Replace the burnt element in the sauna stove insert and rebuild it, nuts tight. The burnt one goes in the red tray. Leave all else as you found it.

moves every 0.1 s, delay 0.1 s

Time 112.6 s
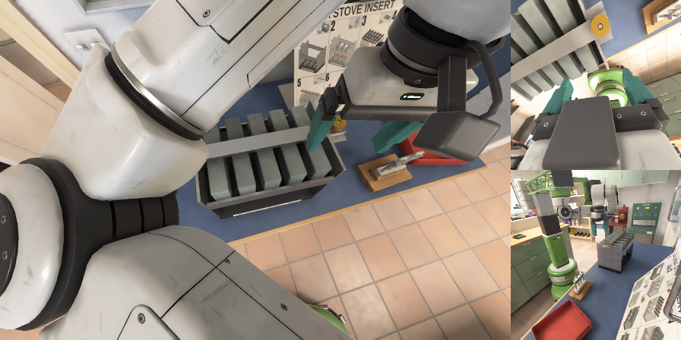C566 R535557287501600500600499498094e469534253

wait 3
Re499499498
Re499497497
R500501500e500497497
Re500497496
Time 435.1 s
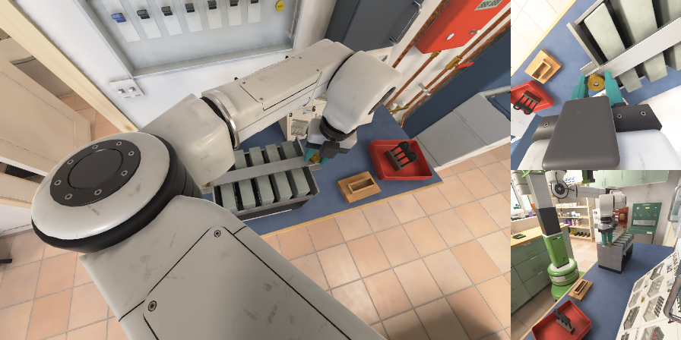C566 R541606306500600500402500519037e474538259

R500499500
R500497500
R500488499
R500478499500500500509e498493499
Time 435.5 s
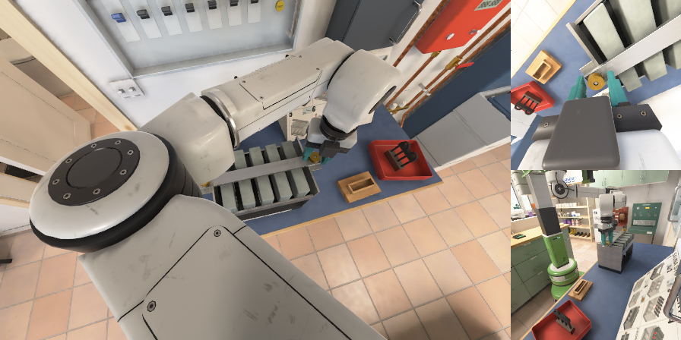C566 R541605306500600500402500520042e474537260

R500466498e498497498
R499458496500500500516e498501497
R498457490e496499495
R497462484500500500513e495499493
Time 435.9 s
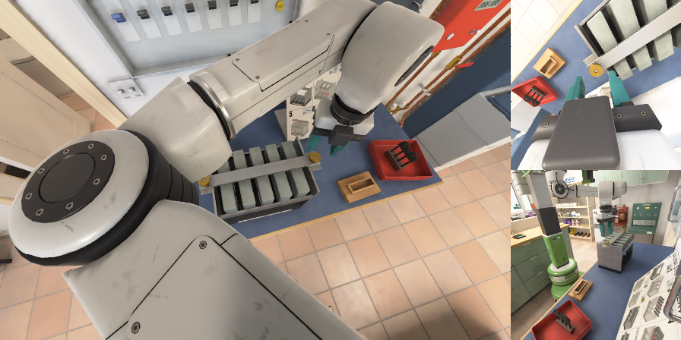C566 R541590304500600500402500520051e473536259

R496475482e495500492
R496490483
R498498490
R500499496
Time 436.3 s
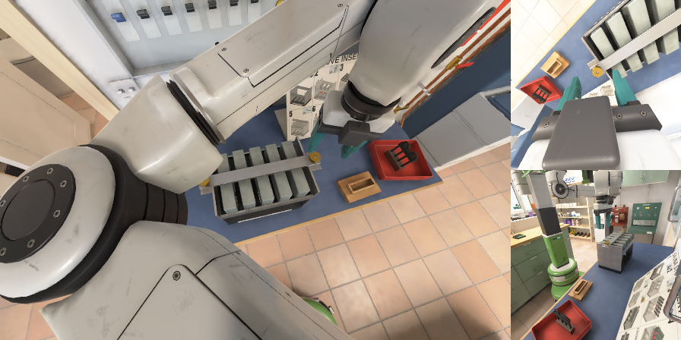C566 R539581297500600500402500520060e471535255

hold
hold
hold
hold
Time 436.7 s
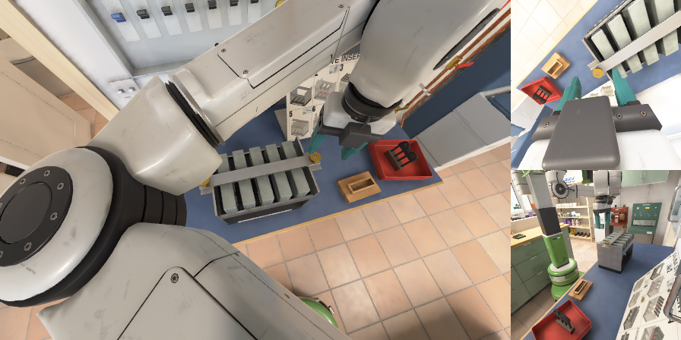C566 R540581297500600500402500520060e470535255

hold
hold
hold
hold
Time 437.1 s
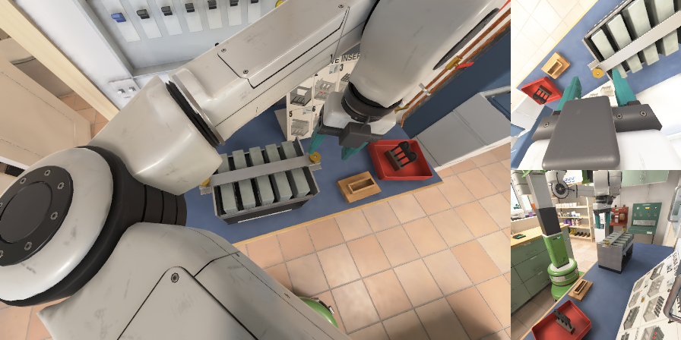C566 R540581297500600500402500520060e470535255

done
